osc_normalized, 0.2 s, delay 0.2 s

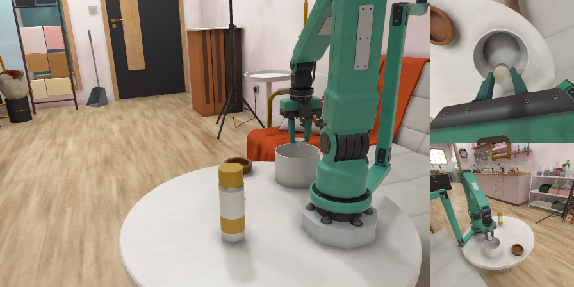R 193 -176 593, 0 0 -100, -67 -74 0, 36. Camera -251 732 931, 61 -72 -33, -77 -64 -5

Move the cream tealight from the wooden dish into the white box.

[0.000, 0.000, -0.070, 0.000, 0.000, 0.000, 0.38]
